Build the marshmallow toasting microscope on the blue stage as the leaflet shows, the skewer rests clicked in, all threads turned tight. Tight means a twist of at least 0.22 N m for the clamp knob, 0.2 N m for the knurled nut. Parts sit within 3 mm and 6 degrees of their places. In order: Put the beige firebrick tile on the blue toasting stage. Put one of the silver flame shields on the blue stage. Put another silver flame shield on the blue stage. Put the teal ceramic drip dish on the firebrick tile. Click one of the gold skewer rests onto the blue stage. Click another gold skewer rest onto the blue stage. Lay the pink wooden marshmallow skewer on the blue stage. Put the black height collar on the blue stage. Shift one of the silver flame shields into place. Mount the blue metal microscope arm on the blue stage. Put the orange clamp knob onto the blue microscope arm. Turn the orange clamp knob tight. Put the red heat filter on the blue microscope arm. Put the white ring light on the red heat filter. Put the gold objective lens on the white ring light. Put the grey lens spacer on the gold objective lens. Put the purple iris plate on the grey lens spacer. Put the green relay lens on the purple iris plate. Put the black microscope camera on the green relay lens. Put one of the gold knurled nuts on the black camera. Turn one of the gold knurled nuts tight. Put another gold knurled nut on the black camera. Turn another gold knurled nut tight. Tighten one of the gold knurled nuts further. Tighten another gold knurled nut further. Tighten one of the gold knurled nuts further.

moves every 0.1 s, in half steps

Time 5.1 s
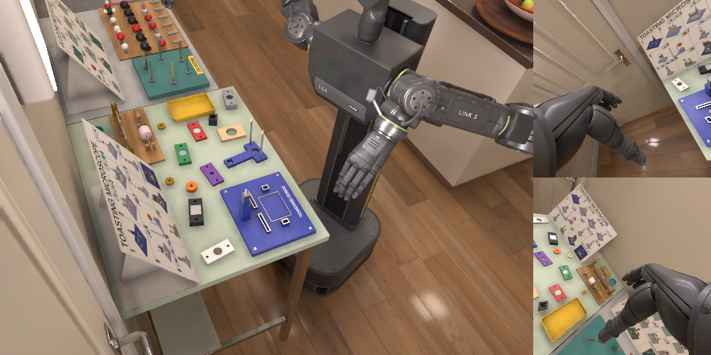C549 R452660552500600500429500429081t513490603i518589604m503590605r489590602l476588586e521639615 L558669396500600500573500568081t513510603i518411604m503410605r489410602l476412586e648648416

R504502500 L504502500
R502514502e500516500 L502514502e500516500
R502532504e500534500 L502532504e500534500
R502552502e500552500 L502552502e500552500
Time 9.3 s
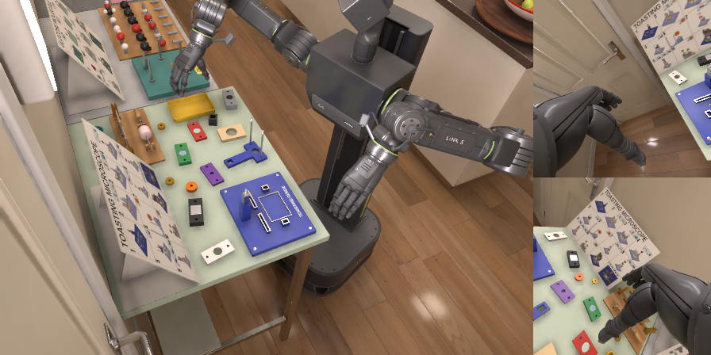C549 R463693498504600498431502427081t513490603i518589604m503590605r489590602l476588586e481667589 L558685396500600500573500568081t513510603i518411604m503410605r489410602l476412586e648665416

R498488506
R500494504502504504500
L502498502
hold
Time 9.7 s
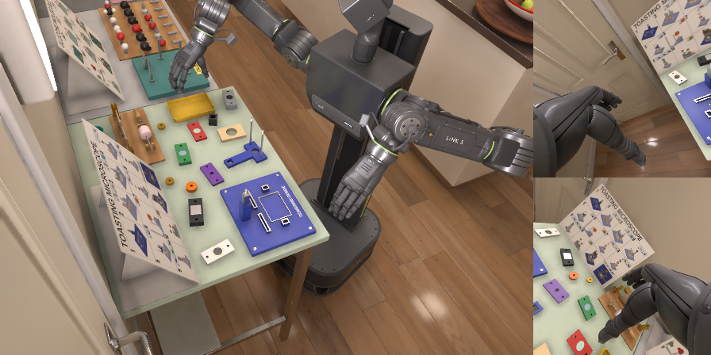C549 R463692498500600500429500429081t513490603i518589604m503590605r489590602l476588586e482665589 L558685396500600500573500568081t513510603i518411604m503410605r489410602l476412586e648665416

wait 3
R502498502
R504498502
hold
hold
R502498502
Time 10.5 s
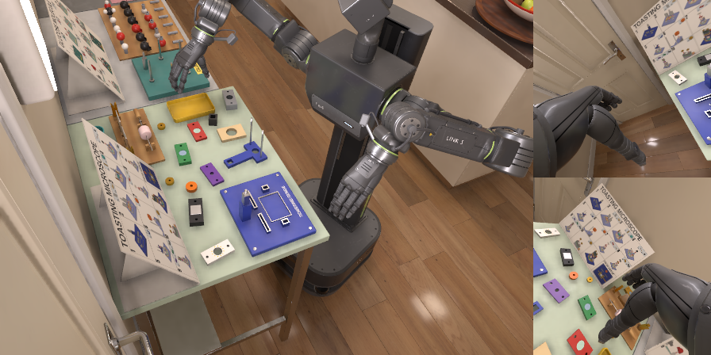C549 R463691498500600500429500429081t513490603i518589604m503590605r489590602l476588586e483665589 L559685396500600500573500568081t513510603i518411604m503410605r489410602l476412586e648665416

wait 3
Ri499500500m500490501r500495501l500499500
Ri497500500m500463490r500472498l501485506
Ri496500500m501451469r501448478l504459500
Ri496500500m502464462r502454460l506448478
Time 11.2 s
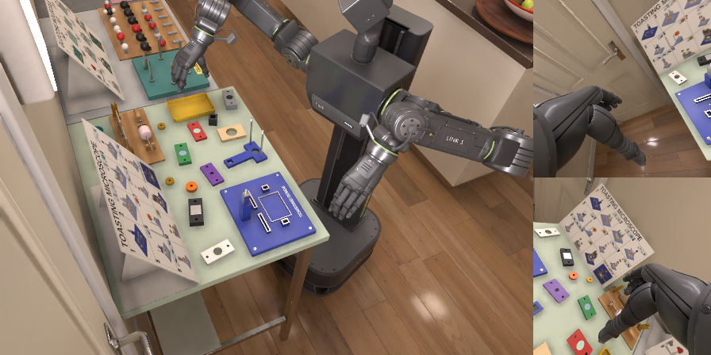C549 R463691498500600500429500429068t513490603i515589604m504552594r491558598l478569592e483665589 L558685396500600500573500568081t513510603i518411604m503410605r489410602l476412586e648665416

Rm501484471r501476459l504464462
Rm501496488r501494478l501487468
Rm500498494l500499484
Rr500500496
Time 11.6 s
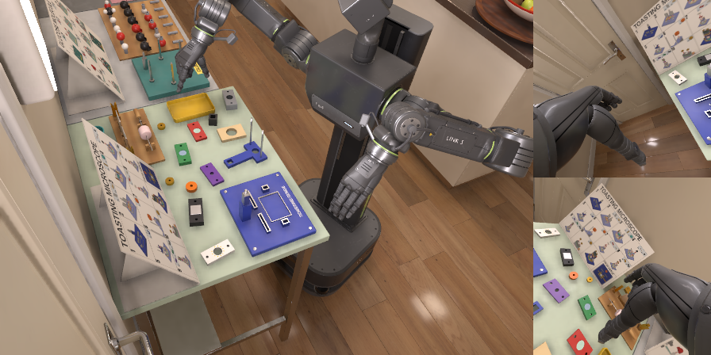C549 R463691498500600500429500429061t513489603i513589604m505537565r492533559l482532553e483665589 L559685396500600500573500568081t513510603i518411604m503410605r489410602l476412586e648665416

R506504504500494500500t500505501i500492501m500500497l501500497
R514518511500484500500e491530512
R523536517500472500500t500505501i500494501r500500499e485558521
R531556524500462500500t500505501i500496501e484580531
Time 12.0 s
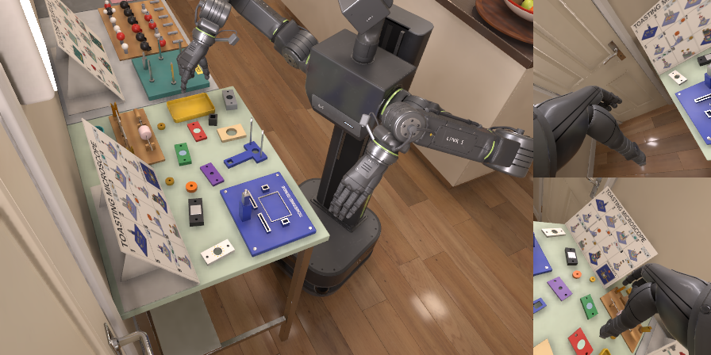C549 R464694499500600500434500425052t513494604i513581605m505537562r492534556l482532551e482668590 L559685396500600500573500568081t513510603i518411604m503410605r489410602l476412586e648665416

R535570528500456500500t500511501i500490501m500500499r500500498l500501498
R539578530500452500500t500501500i500499500m500500501r500500499l500501500
R541580530500450500500t500499499i500504499m500500501
R543582530500448500500r500500501l500500501
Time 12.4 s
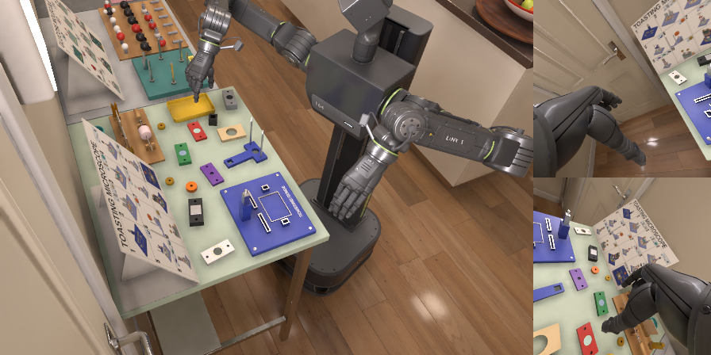C549 R470705503500600500455500411046t513499605i513578606m505537563r492534555l482533550e481682597 L558685396500600500573500568081t513510603i518411604m503410605r489410602l476412586e648665416

R543582530500448500500
R543582530500448500500
R543582530500448500500
R543582530500448498500
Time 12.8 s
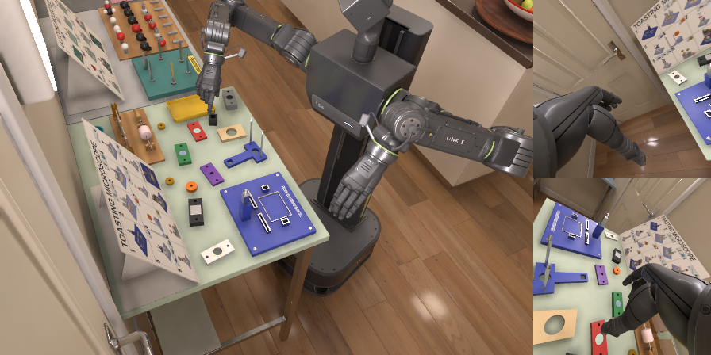C549 R476719508499600500482500402048t513498604i513581605m505537563r492534556l482533550e484695603 L558685396500600500573500568081t513510603i518411604m503410605r489410602l476412586e648665416

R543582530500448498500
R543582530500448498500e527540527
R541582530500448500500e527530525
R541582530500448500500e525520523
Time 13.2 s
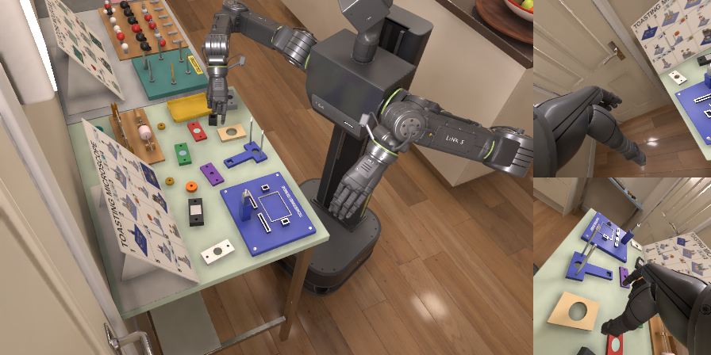C549 R483732512500600500511500401048t513498604i513581605m505537563r492534556l482533550e488703607 L558685396500600500573500568081t513510603i518411604m503410605r489410602l476412586e648665416

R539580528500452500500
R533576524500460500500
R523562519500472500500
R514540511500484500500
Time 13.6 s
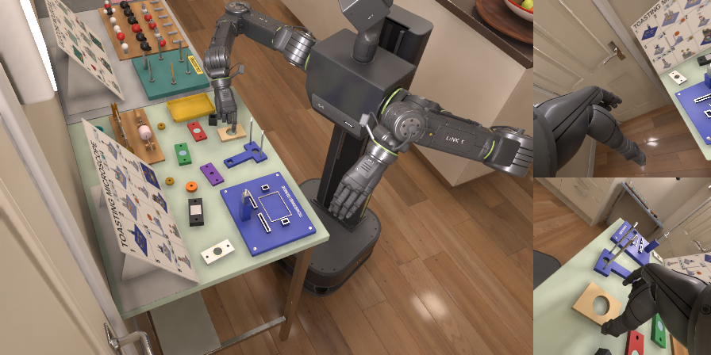C549 R488745516500600500534500406048t513498604i513581605m505537563r492534556l482533550e491705610 L558685396500600500573500568081t513510603i518411604m503410605r489410602l476412586e648665416

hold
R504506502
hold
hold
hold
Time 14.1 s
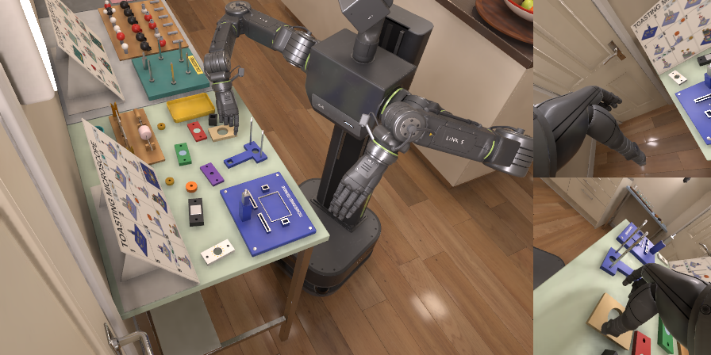C549 R489747517500600500537500407048t513498604i513581605m505537563r492534556l482533550e491705610 L558685396500600500573500568081t513510603i518411604m503410605r489410602l476412586e648665416

R500498500
R492490496502506500500
R477474485508518498500
R459452470514534497500
R440426455518552497500
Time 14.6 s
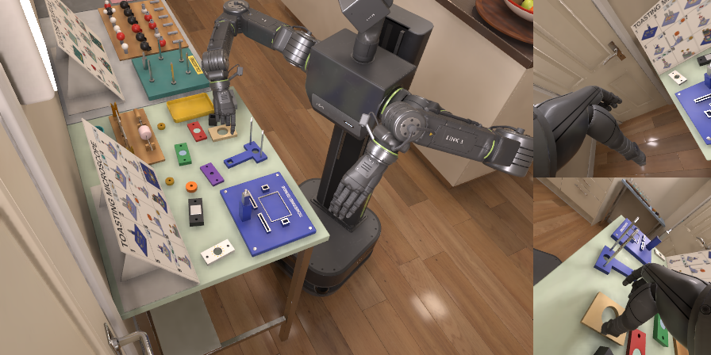C549 R486744515501600503529503404048t513498604i513581605m505537563r492534556l482533550e489702608 L559685396500600500573500568081t513510603i518411604m503410605r489410602l476412586e648665416

R427396444520568501500
R419366438516586505500e449404429
R419340438510598508500e463380432
R425320444500606510500e483368437
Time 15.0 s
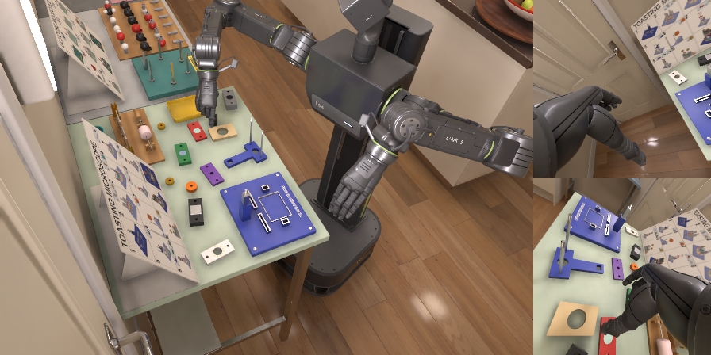C549 R473726506504599513488513402048t513498604i513581605m505537563r492534556l482533550e480689597 L558685396500600500573500568081t513510603i518411604m503410605r489410602l476412586e648665416

R436316455491604514500e502366448
R452326466483594513500e516380459
R467354476481578513500e521402471
R481396487483554511500e521432483
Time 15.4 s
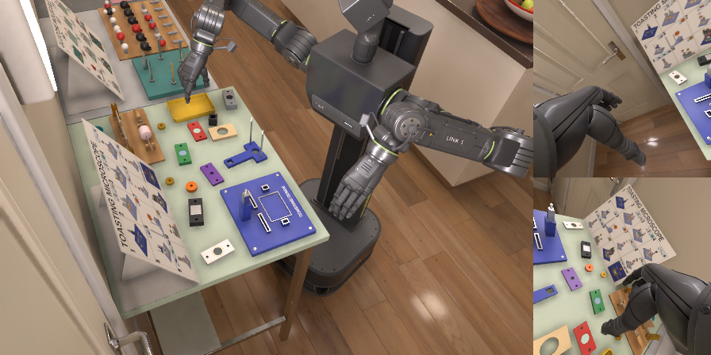C549 R464699499503600505440506420048t513498604i513581605m505537563r492534556l482533550e481669590 L559685396500600500573500568081t513510603i518411604m503410605r489410602l476412586e648665416

R490442496490532508500
hold
R500490502
hold
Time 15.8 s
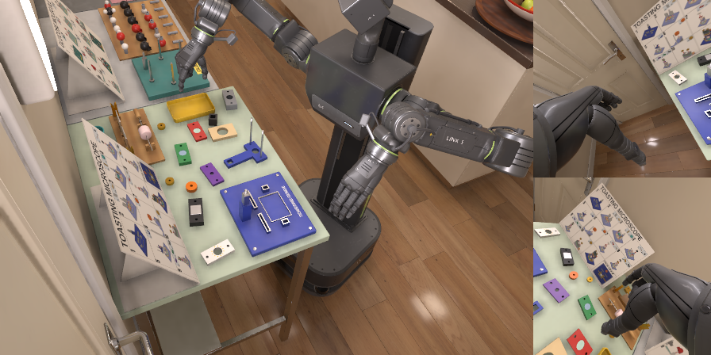C549 R463691498500600500429500429048t513498604i513581605m505537563r492534556l482533550e483665589 L559685396500600500573500568081t513510603i518411604m503410605r489410602l476412586e648665416

R502498502
hold
R502500502500498500500
R506508506500490500500
R512520511500482500500e489536514
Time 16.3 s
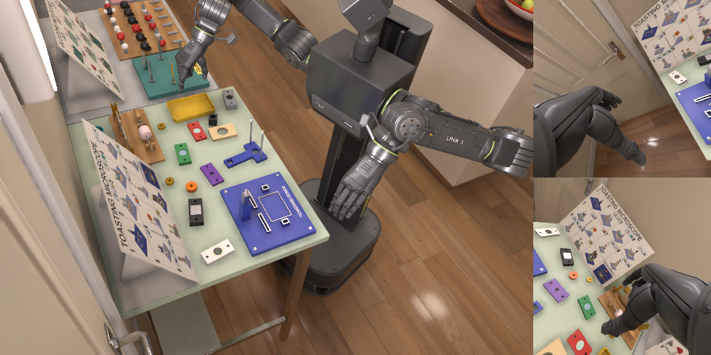C549 R463692498500600500430500429048t513498604i513581605m505537563r492534556l482533550e483665589 L559685396500600500573500568081t513510603i518411604m503410605r489410602l476412586e648665416

R519540519500470500500e483566523
R525556525500462500500e484582531
R527568527500456500500e492586538
R529572529500454500500e498586536
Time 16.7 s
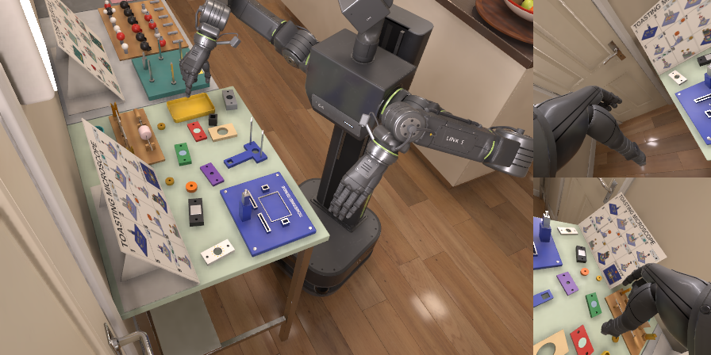C549 R466699501500600500444500417048t513498604i513581605m505537563r492534556l482533550e480676594 L558685396500600500573500568081t513510603i518411604m503410605r489410602l476412586e648665416

R531574528500454500500
R531574529500454500500
R531574529500454500500
R531574529500454498500
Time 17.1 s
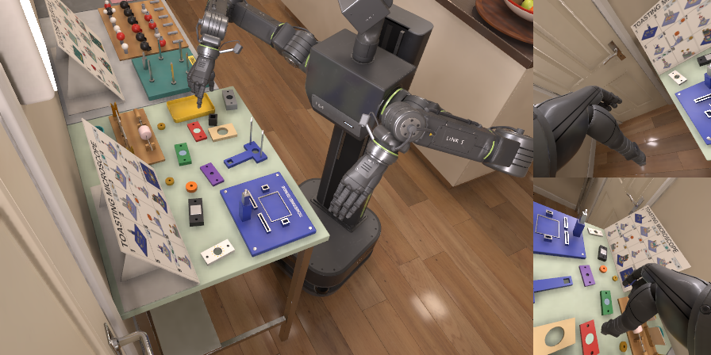C549 R471711506499600500467500406048t513498604i513581605m505537563r492534556l482533550e482689600 L558685396500600500573500568081t513510603i518411604m503410605r489410602l476412586e648665416

R531574528500452498500
R531574528500452498500
R531574528500452500500
R529574527500454500500
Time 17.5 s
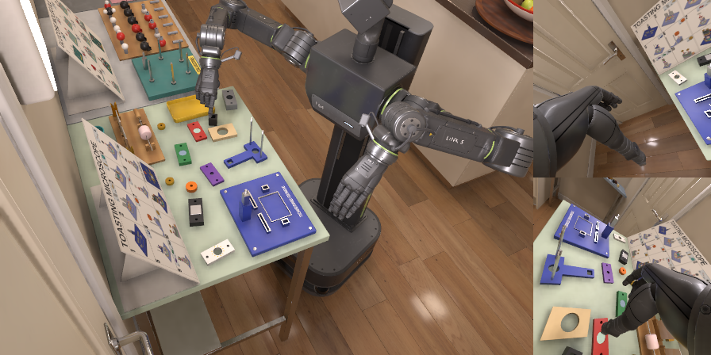C549 R475723510500600500493500400048t513498604i513581605m505537563r492534556l482533550e485698604 L558685396500600500573500568081t513510603i518411604m503410605r489410602l476412586e648665416

R531574528500454500500
R531574528500454500500
R531572528500454500500e519516519
R529572527500454500500
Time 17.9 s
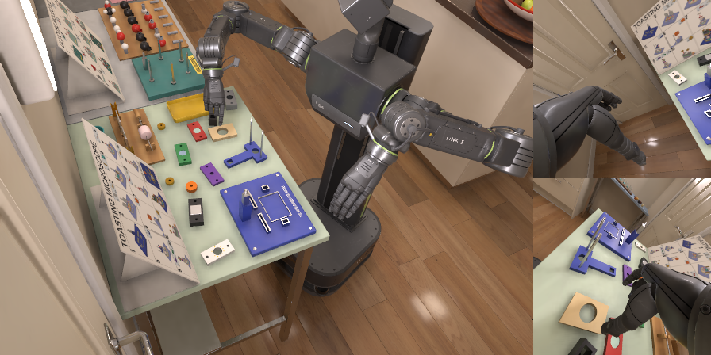C549 R480735514500600500518500402048t513498604i513581605m505537563r492534556l482533550e489703608 L558685396500600500573500568081t513510603i518411604m503410605r489410602l476412586e648665416

R525570525500460500500
R519564519500470500500
R513546513500482500500
hold
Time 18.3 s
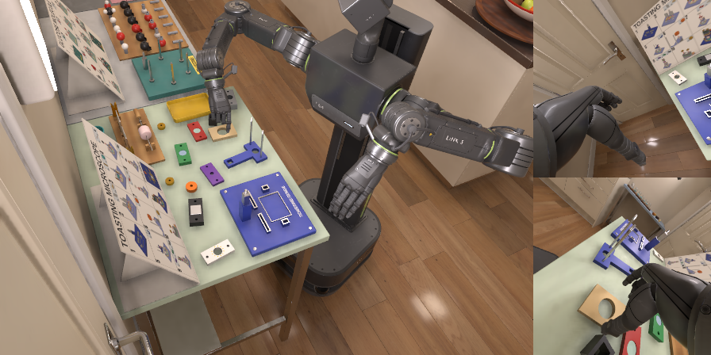C549 R483746517500600500536500407048t513498604i513581605m505537563r492534556l482533550e491704610 L558685396500600500573500568081t513510603i518411604m503410605r489410602l476412586e648665416

R504510502500496500500
R502502502
hold
hold
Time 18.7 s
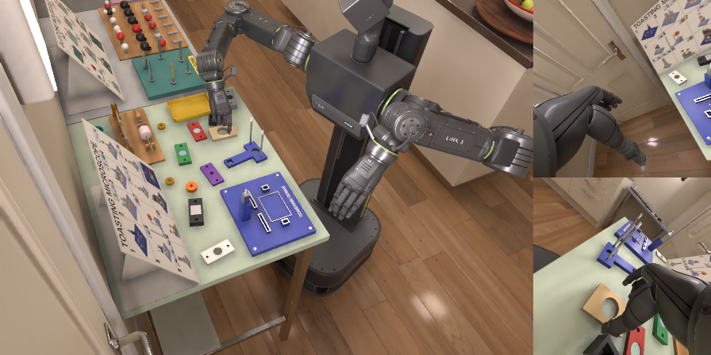C549 R483747518500600500538500407048t513498604i513581605m505537563r492534556l482533550e491704610 L558685396500600500573500568081t513510603i518411604m503410605r489410602l476412586e648665416

R502516502
R504534502e496488496
R504546502
R502548500
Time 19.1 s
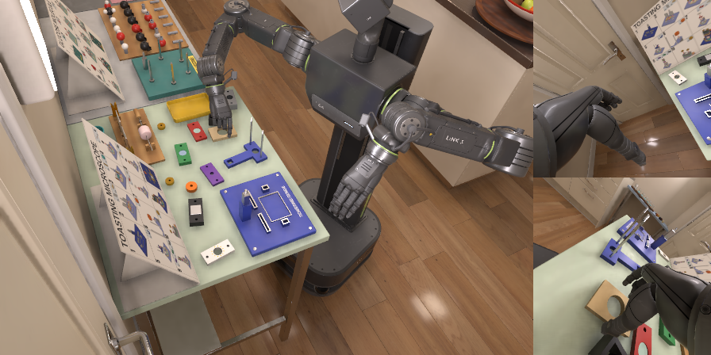C549 R484752518500600500538500407048t513498604i513581605m505537563r492534556l482533550e491703610 L558685396500600500573500568081t513510603i518411604m503410605r489410602l476412586e648665416

R502534500
R502520500500500500500
R502506502
hold
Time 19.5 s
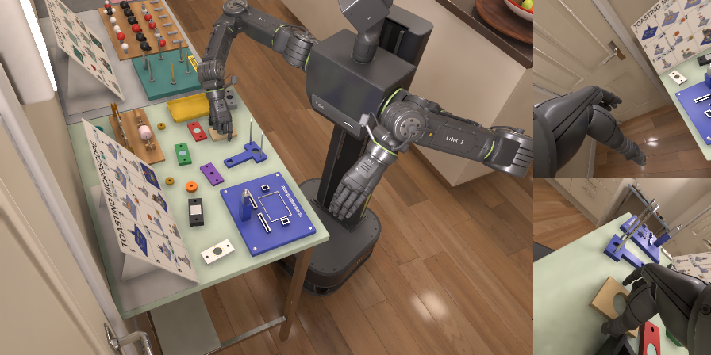C549 R484756518500600500538500407048t513498604i513581605m505537563r492534556l482533550e490703609 L558685396500600500573500568081t513510603i518411604m503410605r489410602l476412586e648665416

hold
hold
Rt500507500i500493500
hold
Rt500506500i500493500
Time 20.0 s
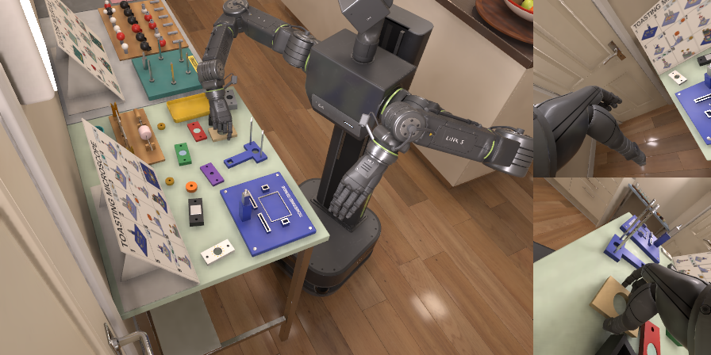C549 R484756518500600500538500407039t513504604i513575605m505537563r492534556l482533550e490703609 L558685396500600500573500568081t513510603i518411604m503410605r489410602l476412586e648665416

Rt500505500i500493500
Rt500505500i500493500
Rt500503500i500497500m500500499
Rt500507500i500493500m500500498r500500499l500500499
Rt501512500i501488500m500500497r500500497l501500498
R502490490500504500500m500500497
R507472474500512500500t501512500i501488500m500500497l501500498
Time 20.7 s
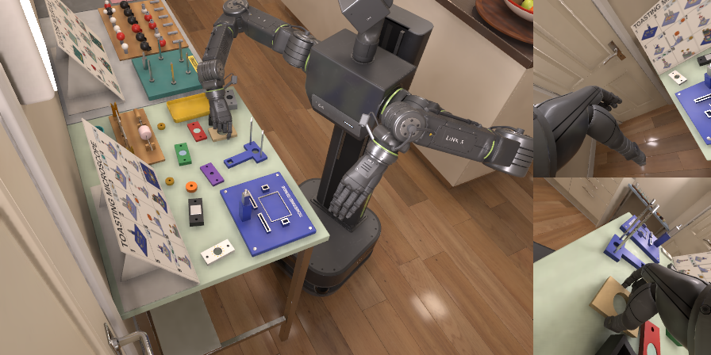C549 R484755518500600500537500407036t513505604i513571605m505537560r492534553l482533549e490702609 L558685396500600500573500568081t513510603i518411604m503410605r489410602l476412586e648665416

R510456450500524500500m500500497r500500498l500500498
R518444427500536500500r500500498l500500498
R522440409500544500500t500512500m500500497r500500498l500500498
R525440399498548500500
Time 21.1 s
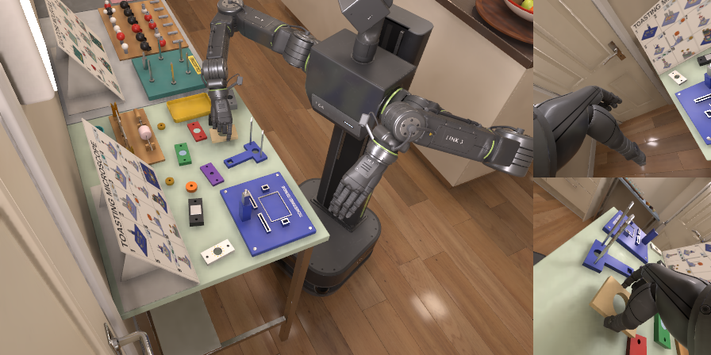C549 R485748508500600501522501402036t513505605i513571606m505537557r492534551l482533546e484698603 L558685396500600500573500568081t513510603i518411604m503410605r489410602l476412586e648665416

R529446397498548500500m500500498r500500498l500500498
R535454400498550500500i501488499m500500498r500500498e439436393
R539462402498550502500e446430379
R545472404498550502500m500501498r500501498l500501498
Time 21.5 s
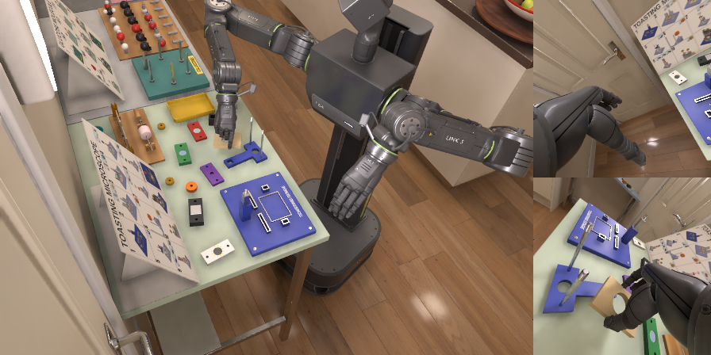C549 R490741492500600501495501400036t513505605i513571606m505537554r492533549l482533545e474689587 L558685396500600500573500568081t513510603i518411604m503410605r489410602l476412586e648664416

R549480406496550502500
R552488408496550500500
R554494410496550500500
R556498413498550500500r500501499l500501500e496460332
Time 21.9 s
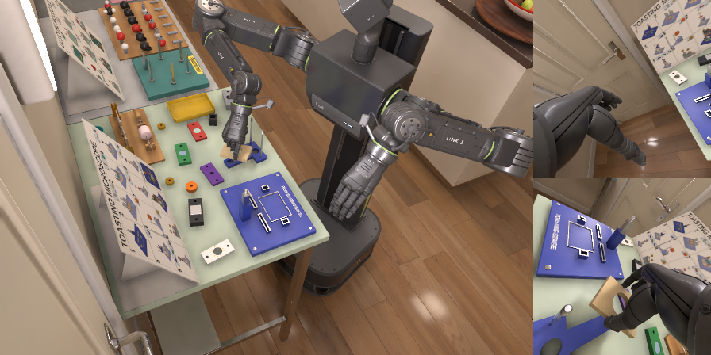C549 R497738477500600501468501405036t513505605i513571605m505538553r492534548l482534543e468680564 L559685396500600500573500568081t513510603i518411604m503410605r489410602l476412586e648665416

R560502413498550500500e512456326
R562506413498550500500e534444323
R564510415498550502500e556436326
R564510417498550502500e576432333
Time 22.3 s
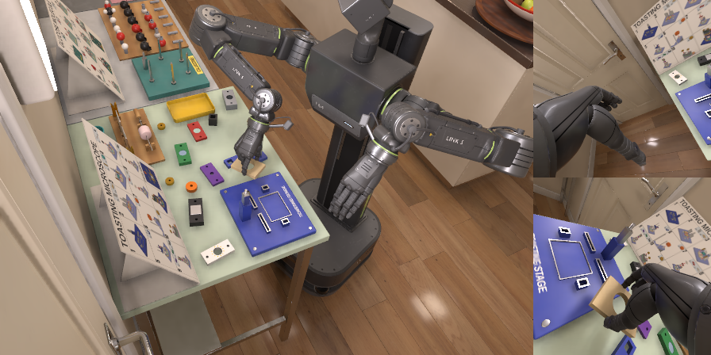C549 R507740463501600501444501417036t513505605i513571605m505538553r492535547l481535543e472672537 L559685396500600500573500568081t513510603i518411604m503410605r489410602l476412586e648665416

R564510419498550502500e594436342
R562512419498550502500e597458354
R562512419498550502500e594486368
R564512419498550500500e590510380
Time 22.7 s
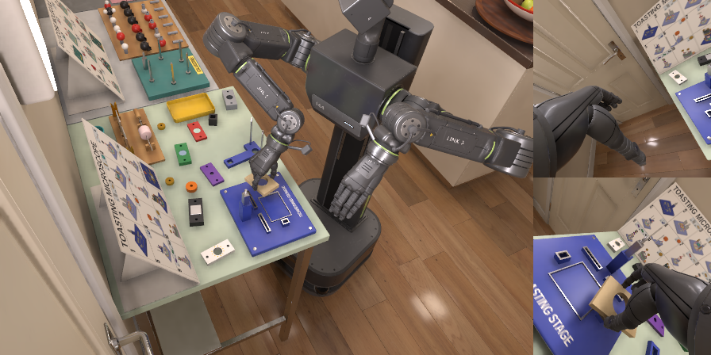C549 R516742449500600501423500436036t513505605i513571605m505538553r492535547l481535543e486664513 L559685396500600500573500568081t513510603i518411604m503410605r489410602l476412586e648665416

R560516427498546500500
R549524440498538500500
R536524460498526500500
Re532514467
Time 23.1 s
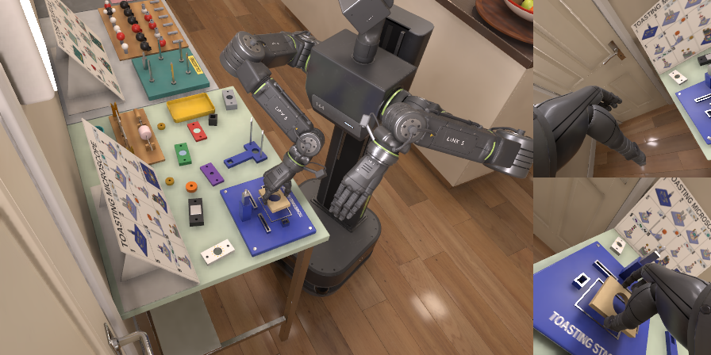C549 R524745438500600501411500455036t513505605i513571605m505538553r492535547l481535543e498668498 L559685396500600500573500568081t513510603i518411604m503410605r489410602l476412586e648665416

hold
R502502500
hold
hold
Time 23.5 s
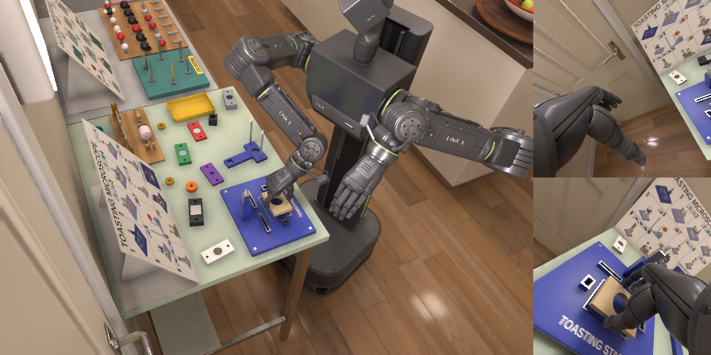C549 R526746437500600500410500457036t513505605i513571605m505538553r492535547l481535543e500668496 L559685396500600500573500568081t513510603i518411604m503410605r489410602l476412586e648665416

hold
hold
hold
R498498504
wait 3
R498506502506500502500
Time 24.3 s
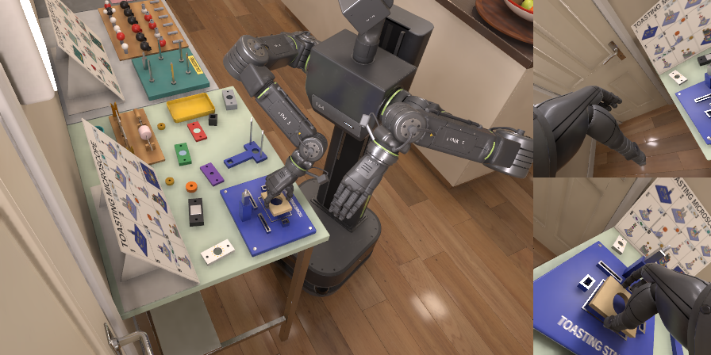C549 R525746437500600500410500457036t513505605i513571605m505538553r492535547l481535543e499668496 L559685396500600500573500568081t513510603i518411604m503410605r489410602l476412586e648665416

R496514502510502504500
R496520502510502504500e517510483
R496522502508502504500
R498520502
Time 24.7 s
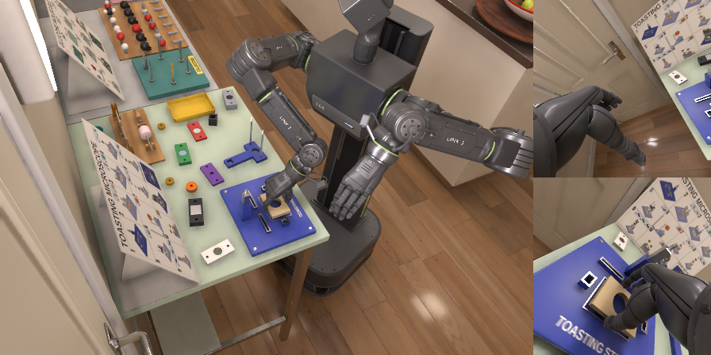C549 R525750437498600505409500458036t513505605i513571605m505538553r492535547l481535543e501669494 L559685396500600500573500568081t513510603i518411604m503410605r489410602l476412586e648665416

R500516502
hold
hold
hold
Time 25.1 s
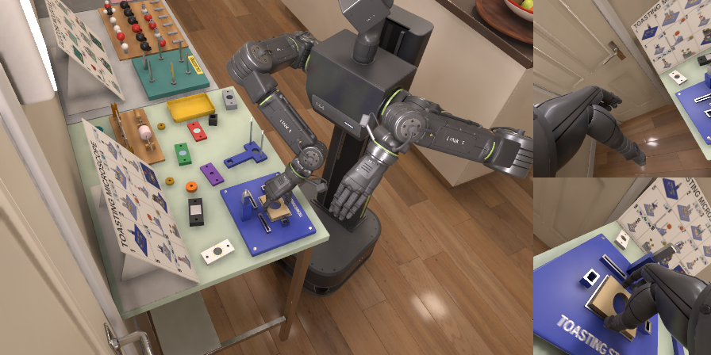C549 R525751437497600506409500458036t513505605i513571605m505538553r492535547l481535543e502671494 L559685396500600500573500568081t513510603i518411604m503410605r489410602l476412586e648665416

hold
R500500504t500506500i500494500
Rt500499500i500499500
Ri500501500
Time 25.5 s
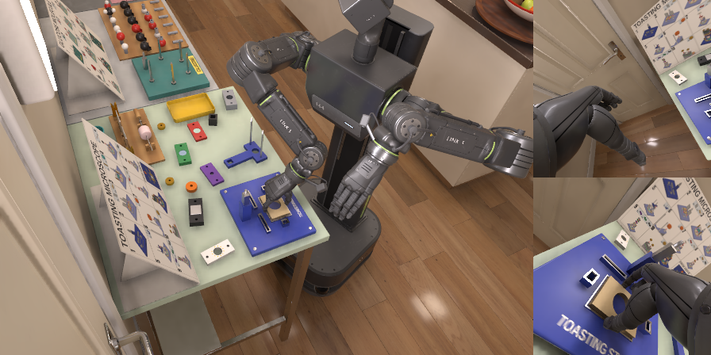C549 R525751437497600506409500458039t513503605i513572605m505538553r492535547l481535543e502671494 L559685396500600500573500568081t513510603i518411604m503410605r489410602l476412586e648665416

R500498502t500499500i500502500
Rt500498500i500502500
Rt500497500i500503500
Rt500496500i500504500
Rt500498500i500504500m500499504r500498502l500500502
Ri500503500m500498506r500499505l501498504
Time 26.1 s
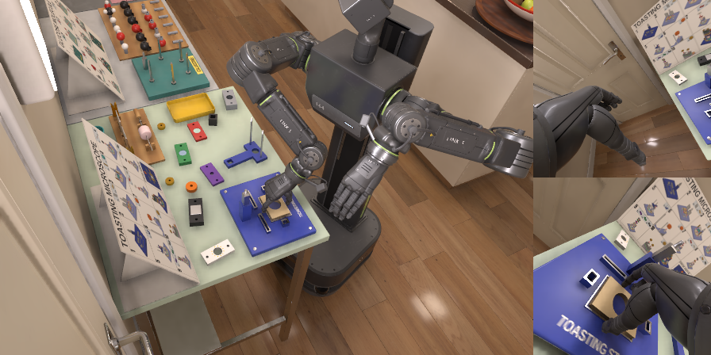C549 R524751437497600506409500458045t513499605i513577606m505537554r492535547l481535543e502671493 L559685396500600500573500568081t513510603i518411604m503410605r489410602l476412586e648665416

Rt500501500m500499506l501497504
R500490504m500500505r500500503l500499504
R500476504m500501504r500501503
R500464502l500500502e504474510
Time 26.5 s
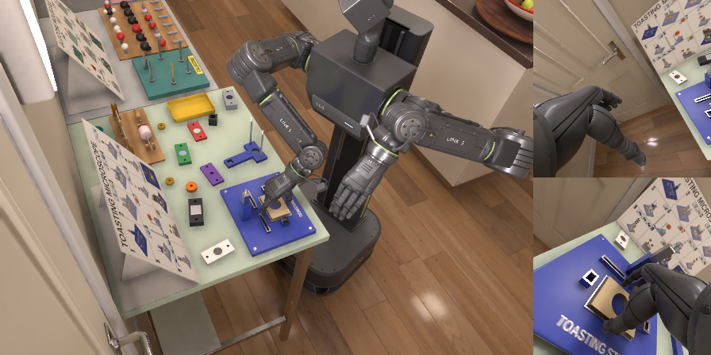C549 R524750437497600506409500458045t513500605i513578606m505536561r492534552l482533548e502670494 L559685396500600500573500568081t513510603i518411604m503410605r489410602l476412586e648665416

R500456502r500500502e505468512
R502462502e508470510
R502474502r500500501l500500501
Rr500500501
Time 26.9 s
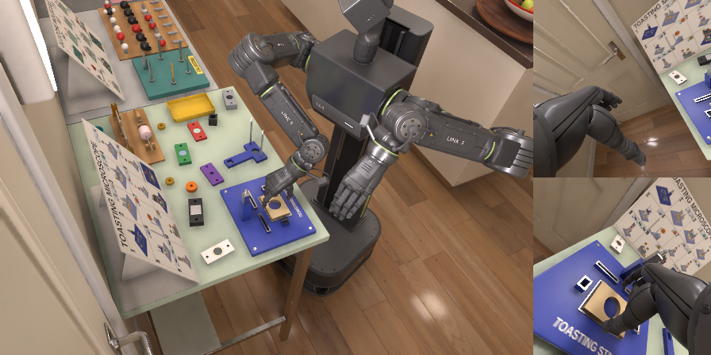C549 R525744437497600506409500458045t513500605i513578606m505537562r492534554l482533550e503665496 L559685396500600500573500568081t513510603i518411604m503410605r489410602l476412586e648665416

hold
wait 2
Ri500501500m500500501
Rt500497500i502504500m500500510
Rt500494500i504507500m499511530
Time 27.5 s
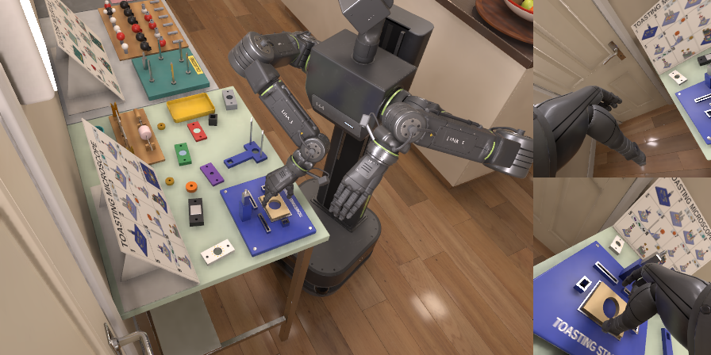C549 R525744437497600506409500458046t513500605i513580606m505537565r492534555l482533550e503665496 L559685396500600500573500568081t513510603i518411604m503410605r489410602l476412586e648665416

Rt500491499i506509499m499531539
Rt500492499i505506499m500549531
Rm501541513
Rm501524501
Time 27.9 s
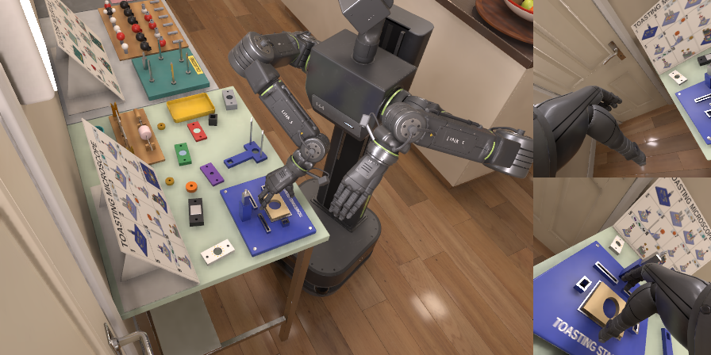C549 R525744437497600506409500458081t513490603i519589604m504581607r492534555l482533550e503665496 L559685396500600500573500568081t513510603i518411604m503410605r489410602l476412586e648665416

hold
hold
R500470504t500510501i500495501m500494500e502480510
R500438504t500516501i500489501m500488500e507460520
